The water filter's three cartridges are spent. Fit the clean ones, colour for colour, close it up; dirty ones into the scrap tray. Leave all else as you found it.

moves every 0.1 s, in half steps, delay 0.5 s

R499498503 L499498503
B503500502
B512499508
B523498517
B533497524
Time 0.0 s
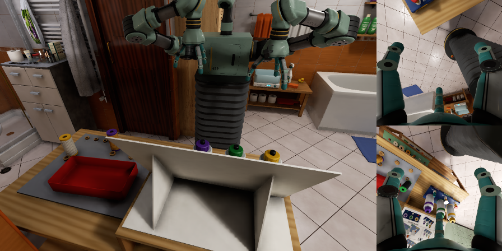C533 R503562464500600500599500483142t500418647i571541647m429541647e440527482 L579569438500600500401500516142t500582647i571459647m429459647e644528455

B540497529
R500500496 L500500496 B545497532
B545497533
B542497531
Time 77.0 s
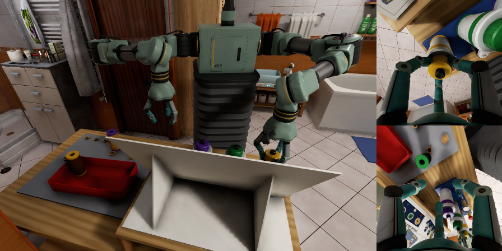C533 R475595407500600500596500528061t500462646i534520647m466519647e416541447 L567611370500600499408500539038t500528645i521487645m476484646e621537415

L500500504500456500500t500504501i509499500
L502498504500410500500t500503501i509498501
L503498503500374500500i503499501e501526497
L503498503500356500500
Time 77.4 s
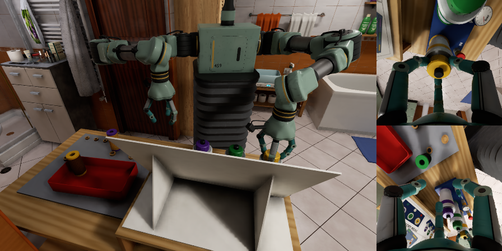C533 R474595407500600500596500528061t500462646i534520647m466519647e416541447 L567610371500600499450501587045t500530645i524483646m474482646e621534415

L503498503500350500500t500501500
L501496502498346501500i499500500
L501498502498346501500
L501498502498346501500
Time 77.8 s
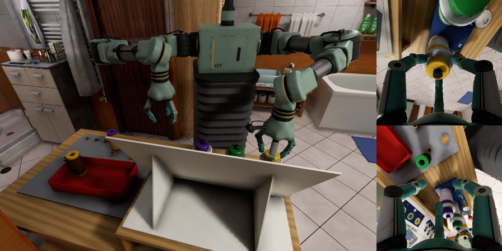C533 R474595407500600500596500528061t500462646i534520647m466519647e416542447 L567610371500600500437501578057t500535646i532482646m469481646e620535415

L502498504500346500500
L503498503500346500500
L503496503500346500500
L503498503499348498500
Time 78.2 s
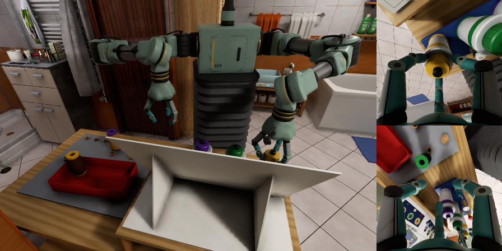C533 R475595407500600500596500528061t500462646i534520647m466519647e417542447 L567610371500600500400500510058t500537646i533482647m468481646e621539415

L502498504500348500500
L502498504500348500500
L501496502500346500500
L502498504500346500500
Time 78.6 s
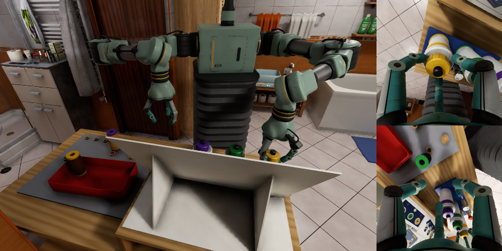C533 R475595407500600500596500528061t500462646i534520647m466519647e417542447 L567610371500600500426500432058t500537646i533481647m468481646e622541415

L503498501499346498500
L503498503500346500500e498536501
L502498504500346500500
L502498504500346500500
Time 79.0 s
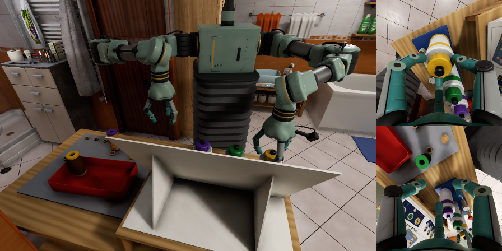C533 R475595407500600500596500528061t500462646i534520647m466519647e417542447 L567610371500600500500500400058t500537646i533481647m468481646e623545415

L502498504500346500500
L501498502500348500500t500496500i496502500m503502500
L501496502500348500500t500489500i489506500m509506500
L502498504500354500500i490506500
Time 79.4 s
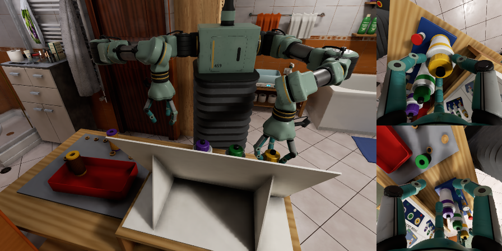C533 R475595407500600500596500528061t500462646i534520647m466519647e417542447 L567610371500600500575500434058t500537646i533481647m468481646e623549415

L502498504500392500500t500496499i494504498m505504499
L502498504500438500500t500485493i482511490m519512491
Lt500472486i468519478m534521478
L502498504500498500500t500466480i462522470m541525468
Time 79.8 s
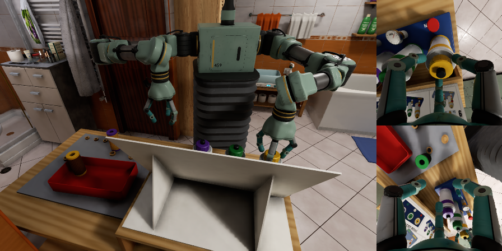C533 R475595407500600500596500528061t500462646i534520647m466519647e416541447 L567610371500600500599500511057t500536646i532482647m468481646e623554415

L502496505500544500500m539525469
L502496505500592500500i463521472m538526470
L502496504500628500500i464522472
L502496504500644500500t500468482
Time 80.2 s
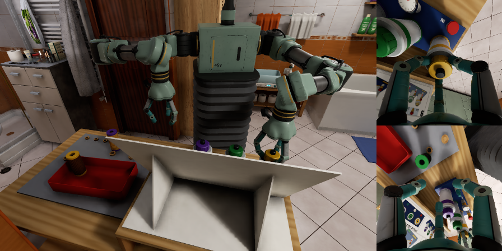C533 R475595407500600500596500528061t500462646i534520647m466519647e416541447 L567610371500600500573500569041t500529646i523487645m475484646e622558415

L501496502501650502500
L501496502501652502500e494476496
L501496502501654502500
L499496503500654500500
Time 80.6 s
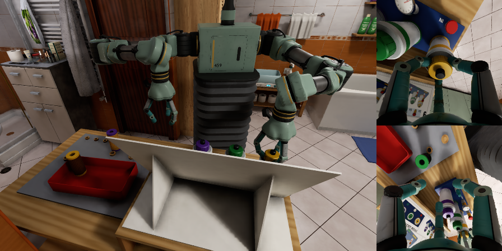C533 R475595407500600500596500528061t500462646i534520647m466519647e416541447 L567611371500600500583500557038t500527645i521486645m476484645e622557415

L498496501500654500500
L496496502500654500500
L496496502500654500500
L495496502501654502500
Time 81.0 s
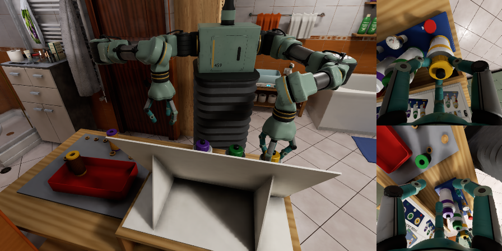C533 R475595407500600500596500528061t500462646i534520647m466519647e416541447 L567611371500600500598500481038t500528645i521487645m476485645e623552415

L495496504501654502500
L495496504501654502500
L494496505500654500500i465522473m537526470
L494496505500654500500
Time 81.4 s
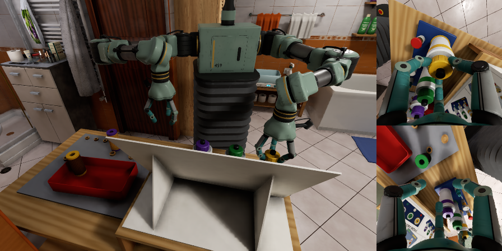C533 R475595407500600500596500528061t500462646i534520647m466519647e417541447 L568611371500600500551500414038t500528645i521487645m476485645e623548415

L494496507500656500500
L494496507501656502500
L493496510501654502500
L493496510502654499500
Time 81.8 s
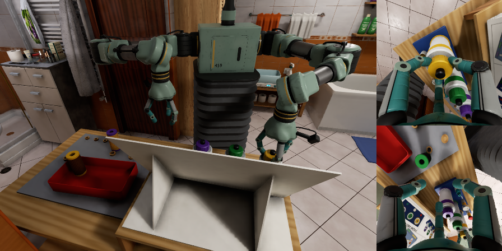C533 R475595407500600500596500528061t500462646i534520647m466519647e417541447 L568611371500600500471500404038t500528645i521487645m477485645e623543415

L495496509500654500500m536527469
L496496511502652499500e488494499
L496496511502644499500
L498496510502626499500
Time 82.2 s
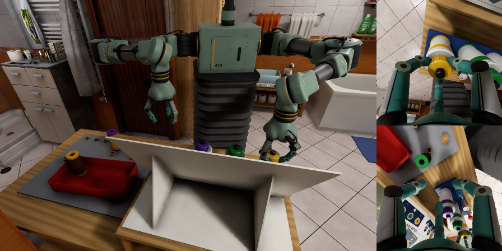C533 R475595407500600500596500528061t500462646i534520647m466519647e416541447 L568611370500600500409500458038t500528645i521487645m477485645e622539415

L499496512503588501500
hold
Li467525473m539526468
L501494513500508500500
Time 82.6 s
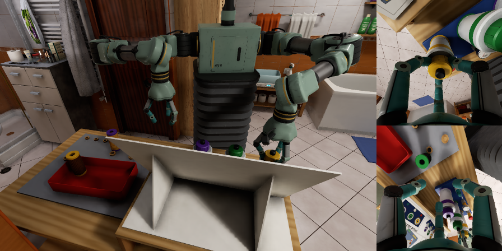C533 R475595407500600500596500528061t500462646i534520647m466519647e416541447 L568611370500600499408501539038t500528645i521487645m477485645e621537415

hold
Li469526474m540525468
hold
L503496512502506499500
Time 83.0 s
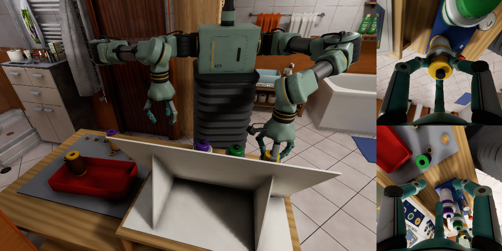C533 R474595407500600500596500528061t500462646i534520647m466519647e416542447 L567611370500600499442500581038t500527645i519485645m474486645e621536415

L503496512502524499500
L503494512502546499500t500467481i470527474m540524468
L503494512503562501500
L503494512503568501500
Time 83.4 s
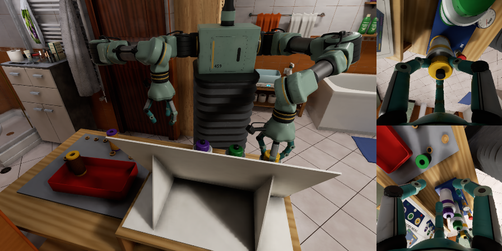C533 R474595407500600500596500528061t500462646i534520647m466519647e416542447 L567611370500600499444501583038t500527645i519485645m474487645e621536415

L503494512500552500500
L505494511500534500500t500468482i473532474m543520468
hold
L507494510t499468482i477536475m546516468
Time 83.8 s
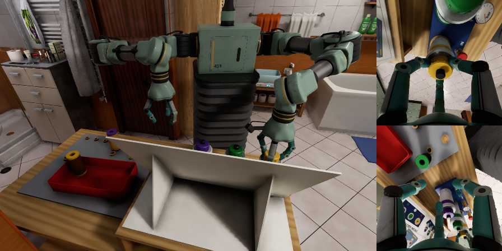C533 R474595407500600500596500528061t500462646i534520647m466519647e416542447 L567611370500600499456501590038t500527645i519485645m474487645e620535415

hold
Lt499468482i478538474m547514468
L507494510502504499500t499475488i480531481m538515477
L507494510502496499500t500491497i492509496m515504496
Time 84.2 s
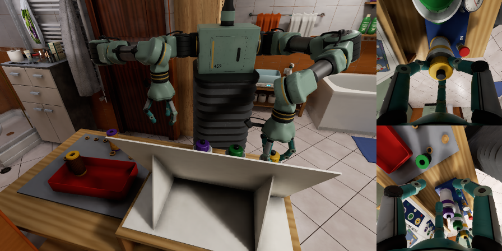C533 R474595407500600500596500528061t500462646i534520647m466519647e416542447 L566611370500600499480501598039t500527645i514481644m470492645e620535415

L507494510500490500500t500501500i500499500m499500500
L507496510500484500500t500502500i502499500m498499500
L506496508500480500500t500504500i502500500m497500500
Lt500504500i501501499m496500500
Lt500505501i507501500m498497501
L501490502500498500500t500506501i512501500m498493501
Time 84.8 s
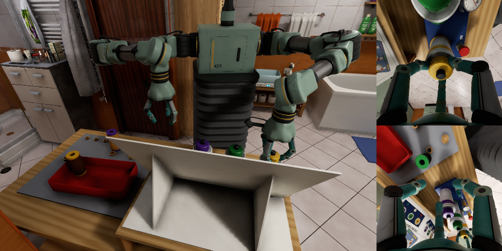C533 R474595407500600500596500528061t500462646i534520647m466519647e416542447 L566611370500600500479500598040t500527645i515480644m470491645e620535415

L501476502500506500500t500506501i514501500m499493500
L501448502500510500500i510503501m499494500
L497426503500512500500t500503501i504502501
L473420512500514500500i500502501
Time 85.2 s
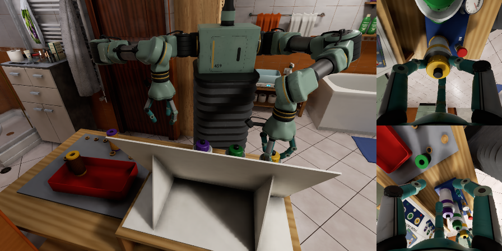C533 R475594407500600500596500528061t500462646i534520647m466519647e417542447 L567611371500600500471500596048t500531645i521476646m468490646e621535415

L439430521500514500500m500499500
L408458530500514500500
L388482535500514500500
L387500536500514500500
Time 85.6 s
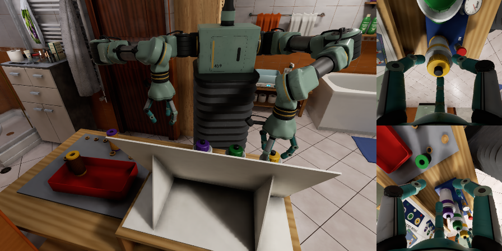C533 R475595407500600500596500528061t500462646i534520647m466519647e417542447 L567608371500600500472500596061t500537646i533478646m466483646e621533415

L396506532500514500500
L422506526500512500500
L447504519500512500500
L473502512
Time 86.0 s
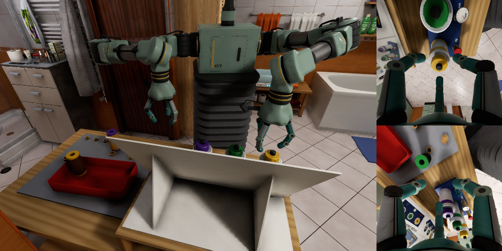C533 R475595407500600500596500528061t500462646i534520647m466519647e417542447 L559597373500600500479500598062t500539647i534480647m466481646e615526415

L486500508
hold
hold
hold
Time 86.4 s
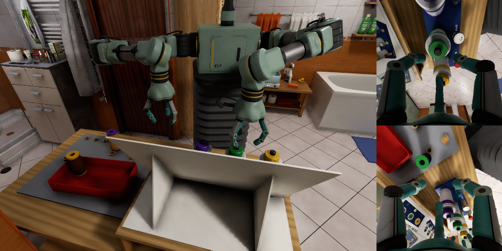C533 R474595407500600500596500528061t500462646i534520647m466519647e417542447 L542598378500600500487500599062t500539647i534480647m466481646e602526414

hold
L501508502
L501522502498502501500
L501544502
